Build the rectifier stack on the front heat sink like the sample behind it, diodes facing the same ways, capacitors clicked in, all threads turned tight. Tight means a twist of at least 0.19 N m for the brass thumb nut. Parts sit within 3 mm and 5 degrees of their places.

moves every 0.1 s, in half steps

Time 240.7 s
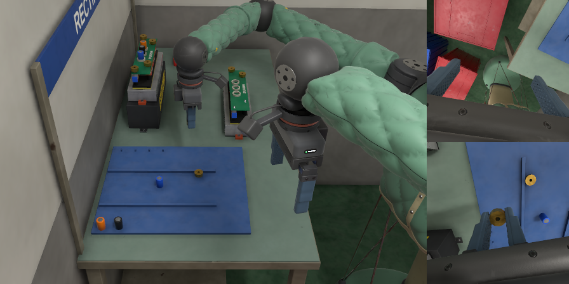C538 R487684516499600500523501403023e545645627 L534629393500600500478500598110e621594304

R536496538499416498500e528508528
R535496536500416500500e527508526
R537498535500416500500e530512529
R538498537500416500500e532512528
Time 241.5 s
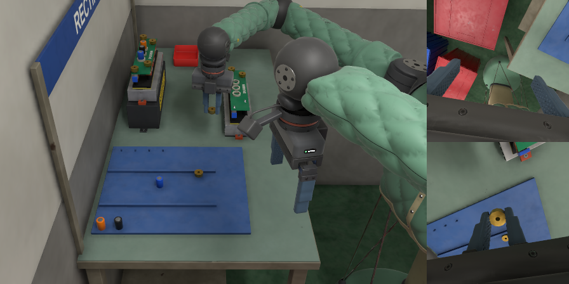C538 R501684531500600500599500483023e562649642 L534629393500600500478500598110e621594304

R535496536502416499500
R538498537502414499500
R537496535500416500500e540504526
R537496535500416500500
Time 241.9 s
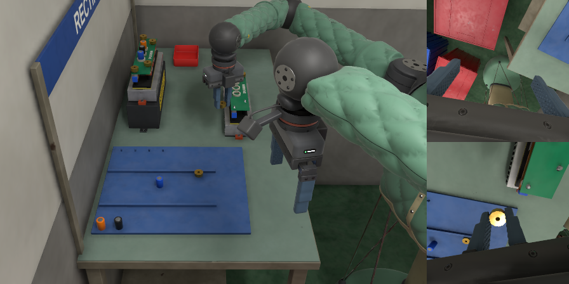C538 R510684541499600500586501551023e571651649 L534629394500600500478500598110e621594304

R535496536502416499500
R535498536502416499500
R535498536500416500500
R538496537500416500500
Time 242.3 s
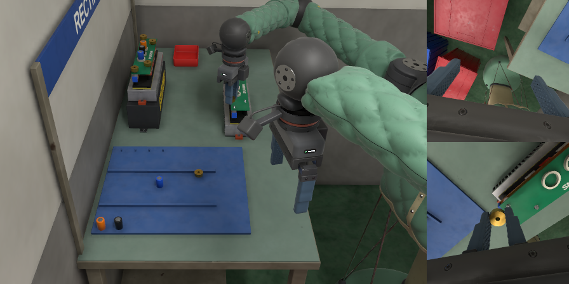C538 R517684548499600500541500591023e581653654 L534629393500600500478500598110e621594304

R538496537502414499500
R537496535502414499500
R534498534502418499500
R531504531502426499500
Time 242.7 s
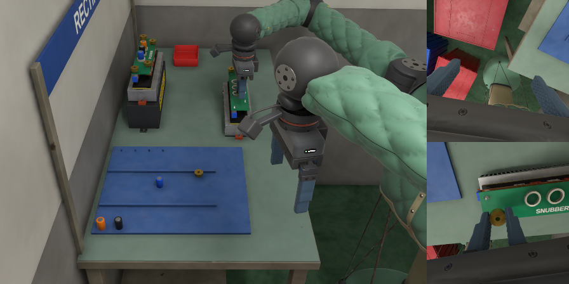C538 R524684556499600500480500598023e593655659 L534629393500600500478500598110e621594304

R526508522500438500500
R518512513500458500500
R509514507500478500500
hold
